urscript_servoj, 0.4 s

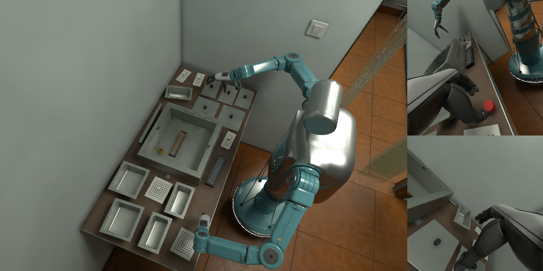R joints 75 64 -78 104 42 -51 54, 581 -331 211, 21 0 -98, 98 0 21, 96, tips 15 -12 123, 21 106 124, 4 106 125. L joints 14 67 -18 80 107 -74 -89, 381 450 74, 0 0 -100, -23 97 0, 46, tips 15 -16 124, 21 -77 125, 4 -78 125. Torso joints 335. Base. Camera 382 746 1426, 11 -51 -86, -94 -33 7
servoj([1.3146, 1.1195, -1.3569, 1.8125, 0.7351, -0.8870, 0.9404]) # right
rq_move(0) # right
set_thumb([0.015, -0.012, 0.123]) # right
set_index([0.021, 0.106, 0.124]) # right
set_middle([0.004, 0.106, 0.125]) # right
servoj([0.2437, 1.1777, -0.3065, 1.4012, 1.8662, -1.2877, -1.5473]) # left
rq_move(133) # left
set_thumb([0.015, -0.016, 0.124]) # left
set_index([0.021, -0.077, 0.125]) # left
set_middle([0.004, -0.078, 0.125]) # left
set_torso([0.335])
set_base([0.000, 0.000, 0.0000])

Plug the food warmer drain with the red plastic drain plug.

servoj([1.3147, 1.1190, -1.3570, 1.8119, 0.7349, -0.8879, 0.9402]) # right
servoj([0.2543, 1.1513, -0.3226, 1.3699, 1.8464, -1.2890, -1.5636]) # left
rq_move(132) # left
set_index([0.021, -0.077, 0.126]) # left
set_middle([0.004, -0.077, 0.125]) # left
set_base([0.000, 0.000, -0.0001])
